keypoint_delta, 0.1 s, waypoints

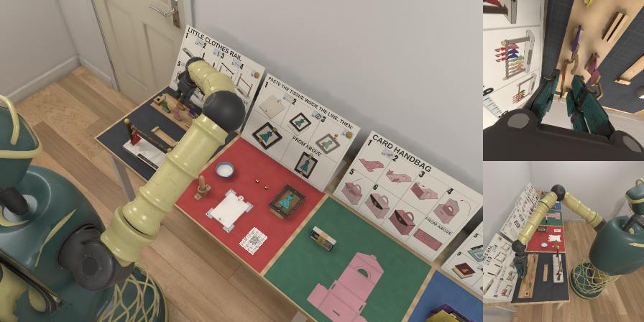R -199 1211 1170, -32 91 26, -64 0 -77, 24. Base. Camera 1310, 3 82 57, 100 -4 0

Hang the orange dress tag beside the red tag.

R501535499498499501499499500 B500500500
